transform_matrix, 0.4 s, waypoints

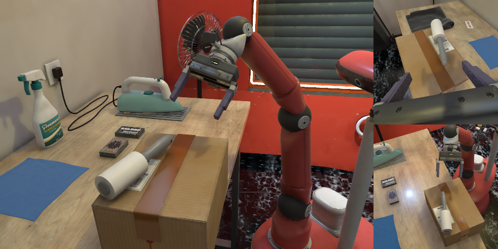R 479 29 1131, 73 27 -62, 49 -85 21, 110. Camera 808 619 1411, -41 -80 -44, -88 48 -5
matrix: 0.470 0.491 0.734 0.479 0.458 -0.846 0.272 0.029 0.754 0.208 -0.623 1.131; gripper: 0.110

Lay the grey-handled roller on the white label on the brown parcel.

done
